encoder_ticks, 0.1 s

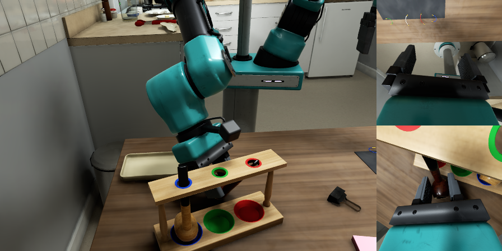R joints -10 69 52 10 40 123, 859 -35 840, 29 48 -83, 84 -54 -1, 36. L joints -7 30 94 -23 60 19, 641 282 1040, 0 0 -100, 0 -100 0, 94. Camera 1247 -14 1181, -86 -17 -49, -17 98 -4
1929,2838,2637,2162,2508,3453,36,1972,2395,3115,1786,2733,2264,94

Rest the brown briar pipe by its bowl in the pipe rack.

1931,2847,2607,2202,2525,3413,0,1972,2395,3115,1786,2733,2265,94
